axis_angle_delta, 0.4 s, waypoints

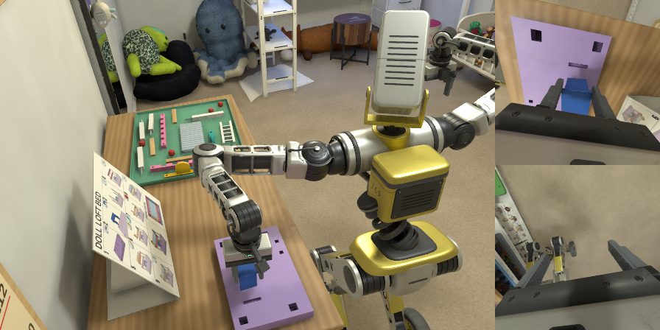R 320 -338 221, 0 0 -100, 0 -100 0, 110. L -166 478 107, 2 4 -100, 6 100 4, 52. Base. Camera -781 567 913, 79 -15 -60, -24 -97 -8

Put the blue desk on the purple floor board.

right position: 0.0 0.0 0.0
left position: -2.9 0.0 0.0; rotation: 0.10 0.17 -0.98 4.2; gripper: 4.2
base: 0.0 0.0 0.0
